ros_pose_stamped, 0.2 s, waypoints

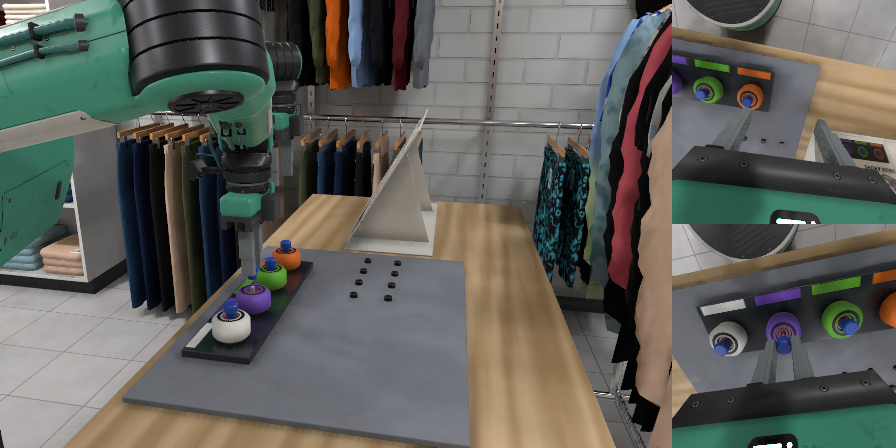R 454 -28 100, 0 0 -100, 30 95 0, 19. L 501 220 185, 1 -1 -100, 30 95 -1, 80. Base. Camera 503 -834 421, 10 95 -30, 100 -10 1
right_pose: {position: {x: 0.4536, y: -0.0280, z: 0.0998}, orientation: {x: 0.153, y: 0.988, z: 0.002, w: 0.001}}
right_gripper: {position: 0.0186}
left_pose: {position: {x: 0.5007, y: 0.2204, z: 0.1854}, orientation: {x: 0.152, y: 0.988, z: -0.003, w: 0.003}}
left_gripper: {position: 0.0799}
base: {forward: 0.0000, left: 0.0000, turn_left: 0.000}

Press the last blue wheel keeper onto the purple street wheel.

right_pose: {position: {x: 0.4536, y: -0.0283, z: 0.0908}, orientation: {x: 0.151, y: 0.989, z: 0.003, w: 0.000}}
right_gripper: {position: 0.0000}
left_pose: {position: {x: 0.5005, y: 0.2204, z: 0.1854}, orientation: {x: 0.150, y: 0.989, z: 0.000, w: 0.001}}
base: {forward: -0.0004, left: 0.0004, turn_left: 0.001}
